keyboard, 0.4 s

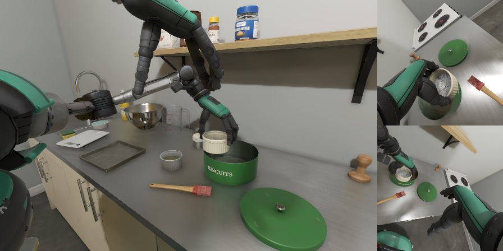R -23 33 307, 0 100 0, 95 0 30, 96, tips 15 -12 123, 21 106 124, 4 106 125, -13 107 122, -28 104 102. L 78 233 551, -2 100 0, -86 -2 51, 81, tips 15 0 124, 21 -95 125, 4 -96 125, -13 -92 122, -27 -92 108. Camera 1301, -1 32 95, 100 4 0

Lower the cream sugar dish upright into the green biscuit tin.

L> d46 f11 w40 q8 x14
